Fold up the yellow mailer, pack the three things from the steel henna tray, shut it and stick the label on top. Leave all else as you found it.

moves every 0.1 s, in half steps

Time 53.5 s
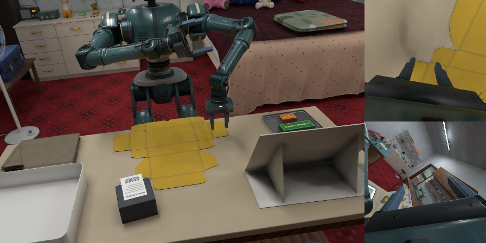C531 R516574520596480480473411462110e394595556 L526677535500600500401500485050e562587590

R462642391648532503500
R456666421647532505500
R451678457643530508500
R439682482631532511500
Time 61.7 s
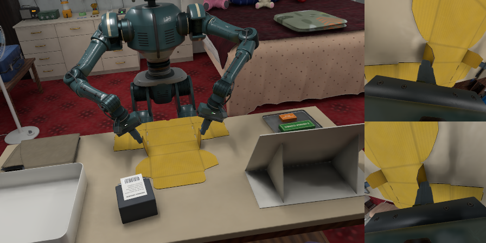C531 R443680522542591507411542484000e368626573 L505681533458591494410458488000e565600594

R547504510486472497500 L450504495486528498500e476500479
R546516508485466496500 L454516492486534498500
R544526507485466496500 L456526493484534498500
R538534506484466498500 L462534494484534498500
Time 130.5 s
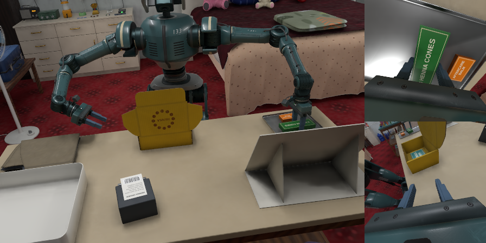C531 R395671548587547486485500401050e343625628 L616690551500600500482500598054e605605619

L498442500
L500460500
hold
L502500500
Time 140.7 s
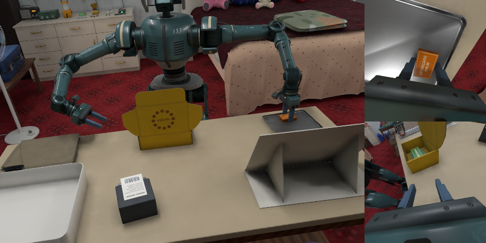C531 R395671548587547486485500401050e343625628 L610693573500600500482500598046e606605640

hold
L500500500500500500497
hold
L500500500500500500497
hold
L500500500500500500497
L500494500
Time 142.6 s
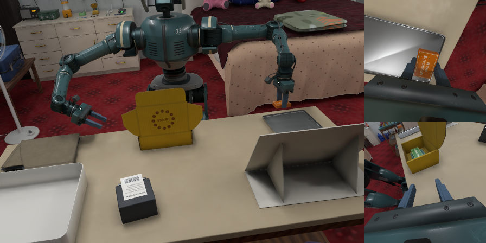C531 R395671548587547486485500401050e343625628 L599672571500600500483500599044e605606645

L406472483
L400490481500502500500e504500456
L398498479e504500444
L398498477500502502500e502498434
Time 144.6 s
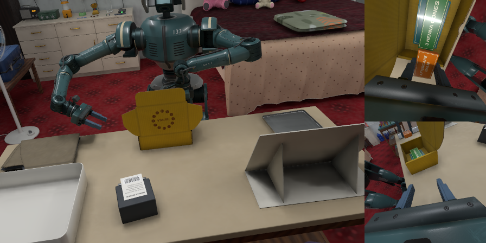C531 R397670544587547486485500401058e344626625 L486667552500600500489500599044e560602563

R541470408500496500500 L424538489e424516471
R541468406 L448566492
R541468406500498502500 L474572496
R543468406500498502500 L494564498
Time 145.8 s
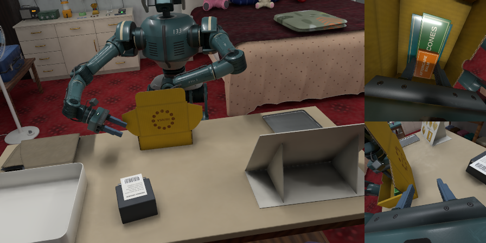C531 R428657509588547492490500400058e370627587 L474686550500600500489500599044e546612559

R498500500
R496500510
R492500520498500498500
R490500528
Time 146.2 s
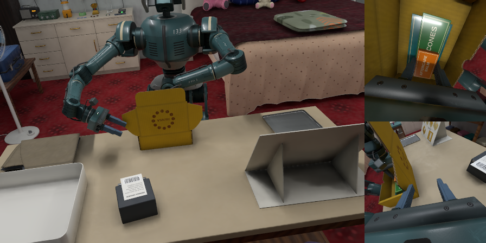C531 R427657511588547491490500400058e368628590 L474686550500600500489500599044e546612559

R496502532500500500500
R502502534
R508502534
R516500532500494500500
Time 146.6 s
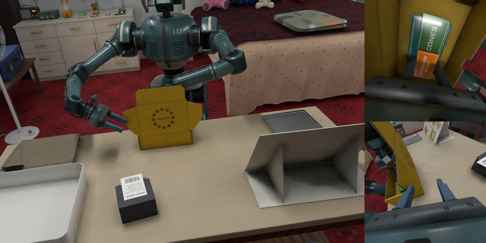C531 R427657518588547491490499401058e362629596 L474686550500600500489500599044e546612559

R524500528500490500500e496498504
R530500524502488498500e502496496
R532500520502488498500
R536498516500486500500
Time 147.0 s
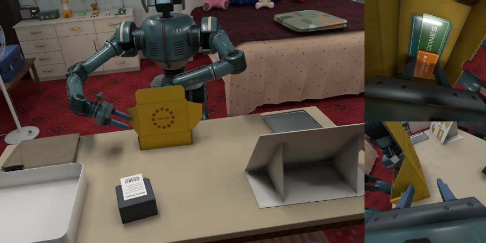C531 R432657523588547498498500400058e361629596 L474686550500600500489500599044e546612559

R538498510500484500500
R538500506500484500500
R538500504500486500494
R534500500500490500500
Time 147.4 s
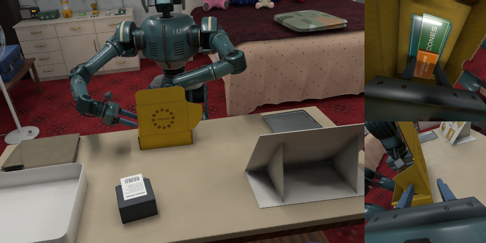C531 R440657525588547508510500400057e367629591 L474686550500600500489500599044e546612559

R532500498500496500481
R528500496
R524500496500502500478
R518502496
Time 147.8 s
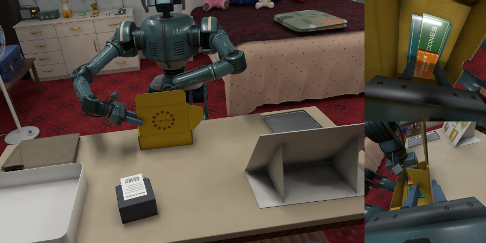C531 R446657525588547510511500401029e370630589 L474686550500600500488500599044e546612559

R512502498
hold
R504500500
R504500500500500500490
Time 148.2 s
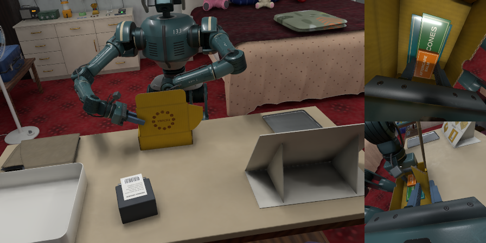C531 R447657525588547509511500401022e370630589 L474686550500600500488500599044e546612559

R502500498500500500485
hold
hold
hold
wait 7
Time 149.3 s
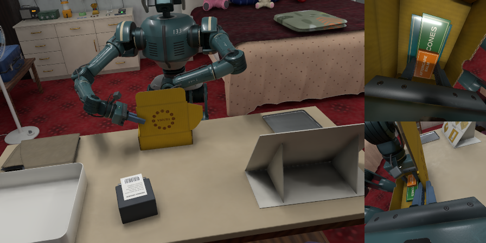C531 R448657525588547510511500401006e370630588 L474686550500600500489500599044e546612559

L476502498500500500508
L454492496
L462462496
L490432498
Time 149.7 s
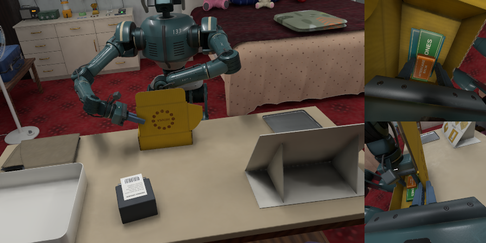C531 R447657524588547510511500401006e370630588 L467680549500600500489500599052e540611557

R500502500500500500500 L510424502500500504500e524458502
L524430504498500508500e544458506
L542448506496498518500
L558468508494494530506
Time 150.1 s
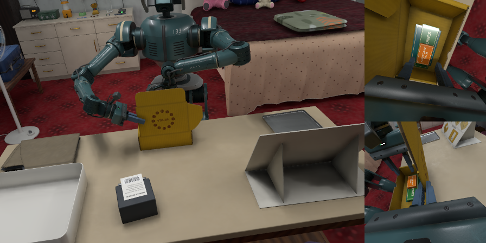C531 R447657524588547510511500401006e371630588 L474667550489599497487501599052e550603559

L568480506492492536500
L570490510492494534500
L568492510492496534500
L570490508494494534500
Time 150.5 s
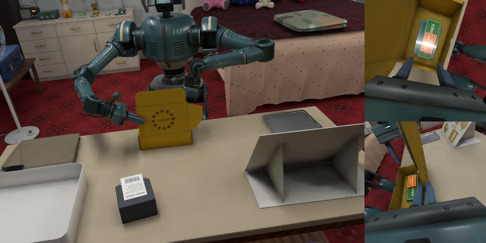C531 R447657524588547510511500401006e371630588 L489664552463592490482503598058e578606574

L572488505494494536500
L570490502492494536500
L570490492492494534500
L570490482494494534500
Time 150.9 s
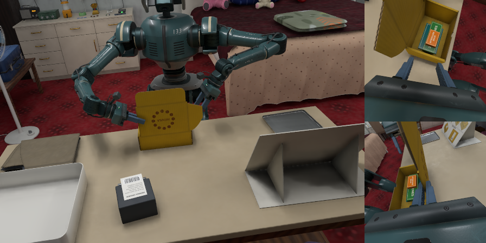C531 R447657524588547510511500401006e371630588 L505661551441579483476503597058e598608599

L568488468492494536500
L562488456492494536500
L552488444492494534500
L544490436492494532500
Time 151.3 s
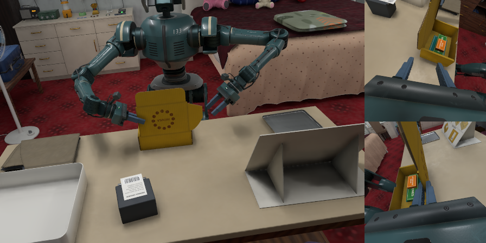C531 R447657524588547510511500401006e370630588 L518659541423559476471501596058e603607612

L530492430492496528500
L513492424492496524500
L491496426e480514446
L470498434
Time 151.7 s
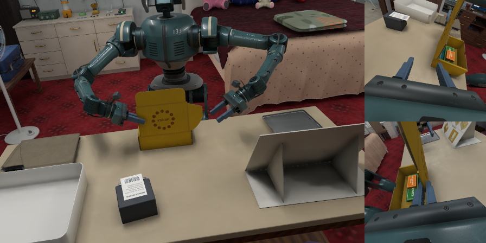C531 R447657524588547510511500401006e370630588 L519658525416547472469500595058e600611605

L446498454500500500500
L434500476
L456500490
hold
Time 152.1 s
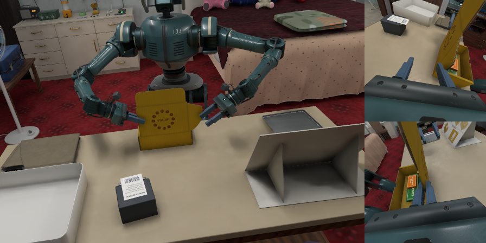C531 R447657524588547510511500401006e370630588 L508658520416547472469500595058e595613595

L500500500
hold
L500500502
L502500510
L504500518
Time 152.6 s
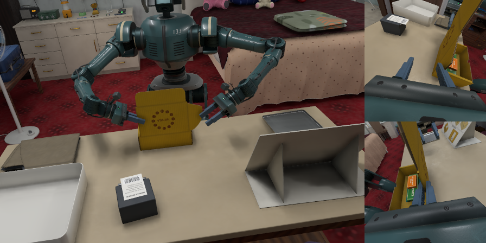C531 R447657524588547510511500401006e370630588 L509658521416547472469500595058e596613596

L502500526
L496500532
L490502534
L484502530
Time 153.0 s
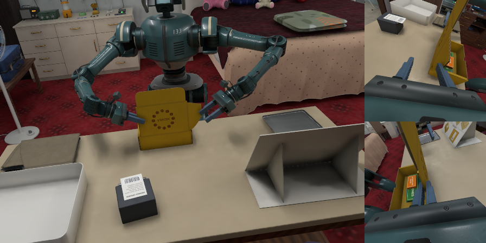C531 R447657525588547510512500401007e370630588 L508657528416547472468500595058e598612600

L474502528500506500500
L468502524500510500500
L464502518500512500500
L464500510500512500500e488500476
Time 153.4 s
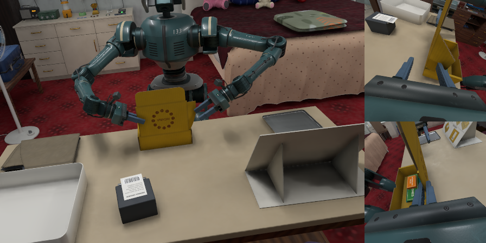C531 R447657525588547511512500401007e371630588 L502658532415547478475501597058e597612599

L462500504500514500500e484502470
L462500500500516500500e480506466
L462500498502516500500
L464500496500514500494
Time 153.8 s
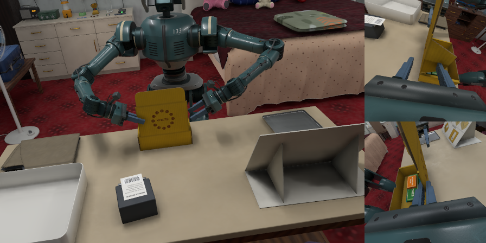C531 R447657524588547510512500401006e371630588 L494658533413547488487500599058e593613592

L466500492
L470500490500502502480
L474500490
L478500490500500500478
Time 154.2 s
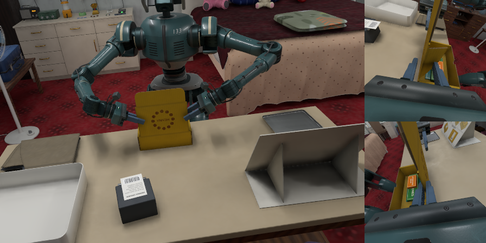C531 R447657524588547510511500401006e371630588 L488658532412547491489500599034e590615588

L484500492
L488500494
hold
hold
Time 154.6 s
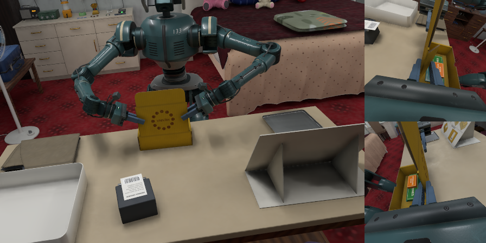C531 R447657524588547509511500401006e370630588 L487658531412547491489500599022e588615586

L498500500500500500485
hold
hold
L500500498
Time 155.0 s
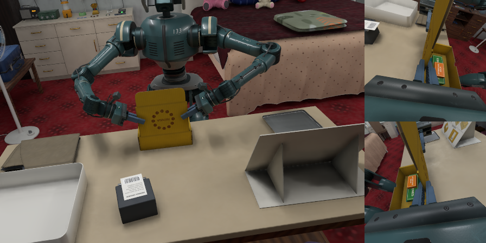C531 R447657524588547510511500401006e370630588 L486658531412547491490500599006e588615585

hold
hold
hold
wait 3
L500500502500498500516
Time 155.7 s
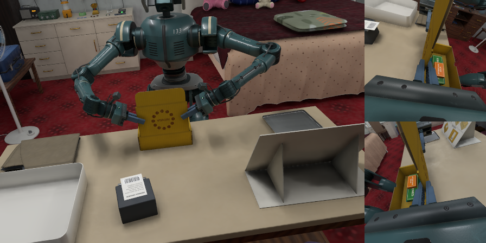C531 R447657524588547510511500401006e370630588 L486658531412547491490500599007e588615585

L502500508500498500532
L512502514
L528500516500498500530
L552486514
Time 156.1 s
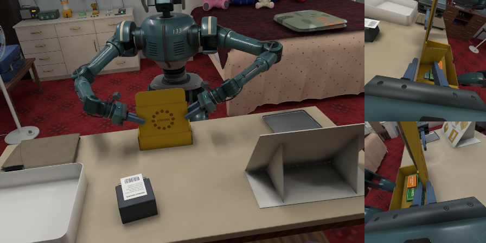C531 R447657524588547510511500401006e370630588 L491657534412547490489500599042e591615589

L570470506500500498500e532478544
L556458488502502486500e516466518
L532450468504502472500e494456482
L520448458504500466500
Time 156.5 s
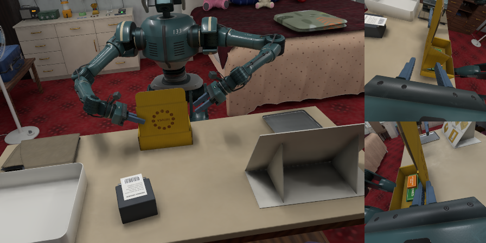C531 R447657524588547510511500401006e370630588 L502647530420559492489500599050e594608592

L518446456504498464500
L508446458504500464500
L492448462504500466500
L472454468504500466500
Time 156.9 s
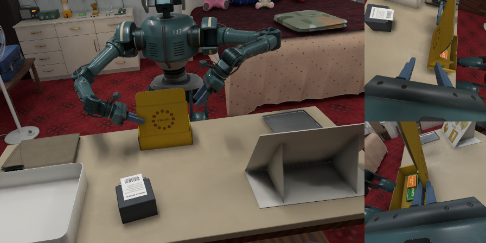C531 R447657524588547510511500401006e370630588 L502636521438578493489500599050e587598583

L458460472504500464500
L446468478504500464500
L440476484504500466500
L438484488504500466500e408448455
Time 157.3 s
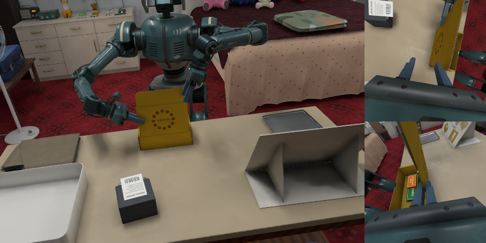C531 R447657524588547510511500401006e370630588 L490629516461592496489500599050e569587570

L436488490504498466500e400450461
L434492492502498466500e392460467
L434498494504500466500e384472473
L434500496504500466500
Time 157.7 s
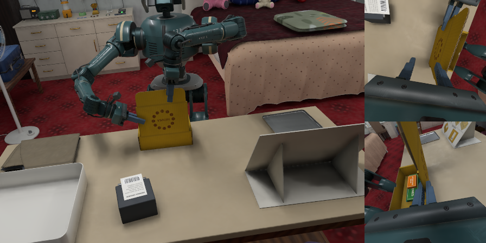C531 R447657524588547510511500401006e371630588 L476628515487599499489500599050e545578562

L432502496504500468500
L430500496502500480500
L432502500500500492500
L456500520
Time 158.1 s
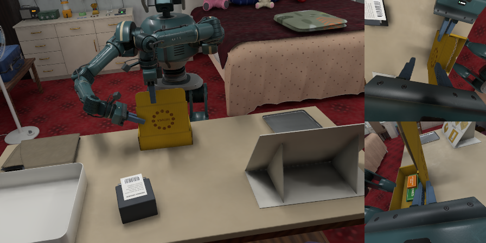C531 R447657524588547510511500401006e371630588 L461628515500600500489500599050e521578561

L482500538e506484504
L494504544
R500500498 L496514546
L494526542
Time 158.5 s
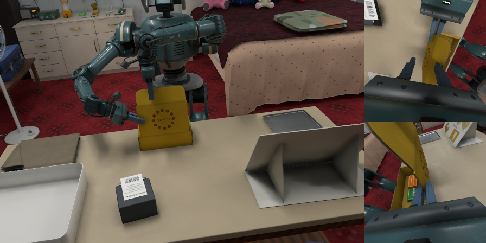C531 R447657525588547511512499401007e370630588 L459629525499600499488501599049e525575562

R500500494500502500497 L496538536502502498500
R500500492502502500505 L496548528
L498552518500500498497
R500500498502504500500 L500546510500500500500
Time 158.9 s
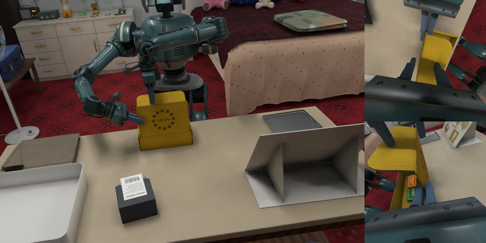C531 R448657524588547510512499401007e371630588 L459637531500600500489500599047e527577561

L502538502500500500497e504510496
L502534498
R500500500 L502528496
L502520496
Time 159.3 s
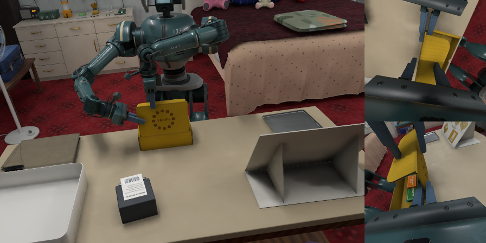C531 R448657524588547509511499401006e370630589 L459643531500600500489500599044e527579560

hold
hold
hold
R500500498502500500516
R498500498502498500532
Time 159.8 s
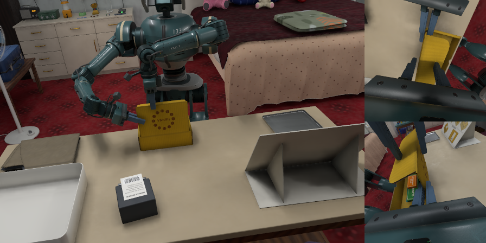C531 R448657524588547510511499401006e371630588 L459643531500600500489500599044e527580560

R486500502
R472496506500500500533
R446484500
R428478489500500502495e480478506
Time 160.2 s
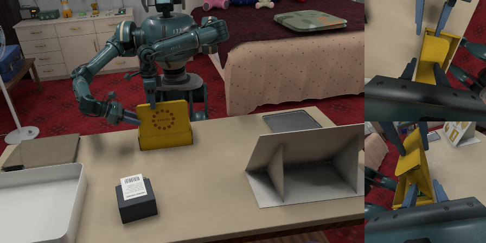C531 R441656525588547511512500401044e368629590 L459643531500600500489500599044e527580560

R434502460500500504500e510478484
R454536438500500506500e550488458
R484562436500500506500
R510572444498500508500 L502506498500500500497
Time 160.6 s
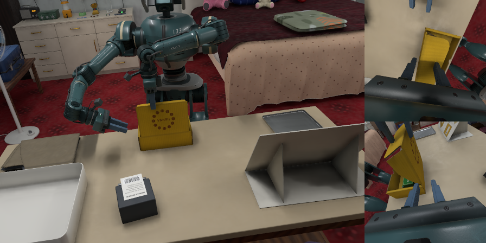C531 R430662514586550510512500401030e376626583 L459643531500600500489500599044e527580560

R538574462498500508500 L500508508
R562570480498500508500 L500510518500498500500
R576566493498500510500 L500514526
R578556503498500510500 L498520532498500500503
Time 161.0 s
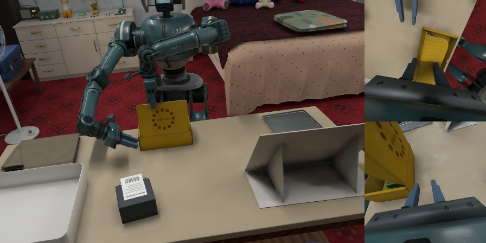C531 R442677509583555510513500401030e393630577 L458645535500600500488500599041e528580560

R550534514500502506500 L496530538
R516512520 L496538540500500498504e500502500
R498502518e462504514 L496546538496500498500
R498500512 L496550536488500498500
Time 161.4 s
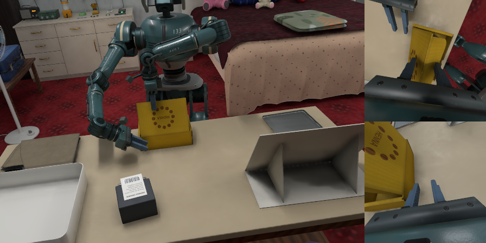C531 R448681513581557509512500401030e389633579 L457651544500600498488502599047e529580560

R500500506 L498548532480500496500
L498548528472500494497
L498546520470500496505
L498546518470500496500
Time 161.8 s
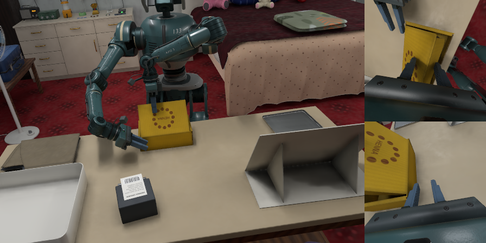C531 R448681514582557509512500401030e388633580 L456660550503598479488521597046e524577561

R500500500 L500540514476500498500
L500534510484500498510
L500528506e478504502
L500526502498500498505
